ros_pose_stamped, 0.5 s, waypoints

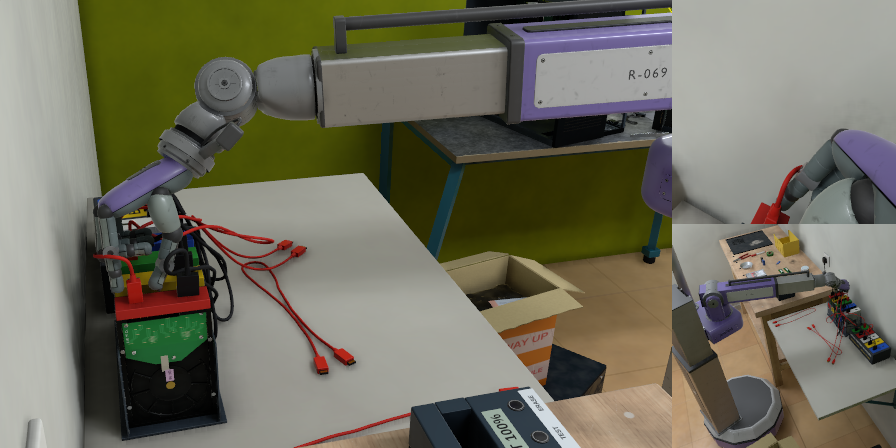R 775 -280 187, 17 34 -93, 95 -29 7, 9, tips 15 28 122, 15 67 123, 6 36 84, -9 31 78, -18 32 69. Base. Camera 1020 436 604, -52 -74 -43, -82 57 2
pose: {position: {x: 0.7754, y: -0.2800, z: 0.1868}, orientation: {x: -0.786, y: -0.588, z: -0.172, w: 0.085}}
gripper: {position: 0.0090}
thumb: {thumb_x: 0.0147, thumb_y: 0.0275, thumb_z: 0.1219}
index: {index_x: 0.0150, index_y: 0.0674, index_z: 0.1228}
middle: {middle_x: 0.0065, middle_y: 0.0357, middle_z: 0.0844}
ring: {ring_x: -0.0090, ring_y: 0.0312, ring_z: 0.0780}
little: {little_x: -0.0178, little_y: 0.0320, little_z: 0.0693}
base: {forward: 0.0000, left: 0.0000, turn_left: 0.000}

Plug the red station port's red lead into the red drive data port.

pose: {position: {x: 0.7714, y: -0.2903, z: 0.2328}, orientation: {x: -0.786, y: -0.588, z: -0.173, w: 0.086}}
gripper: {position: 0.0086}
thumb: {thumb_x: 0.0150, thumb_y: 0.0289, thumb_z: 0.1225}
index: {index_x: 0.0140, index_y: 0.0665, index_z: 0.1229}
middle: {middle_x: 0.0066, middle_y: 0.0364, middle_z: 0.0874}
ring: {ring_x: -0.0090, ring_y: 0.0311, ring_z: 0.0776}
little: {little_x: -0.0185, little_y: 0.0339, little_z: 0.0745}
base: {forward: 0.0001, left: -0.0001, turn_left: 0.000}
